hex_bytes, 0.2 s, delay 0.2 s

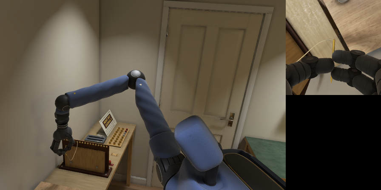R -432 798 1104, -4 100 4, -69 0 -73, 0, tips 0 -10 159, 15 7 160, -15 7 160. Base. Camera 1073, 2 33 94, 100 -7 0

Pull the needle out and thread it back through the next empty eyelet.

6FF7068A285E7B6AD2FFF800800800800800800800800800800800800
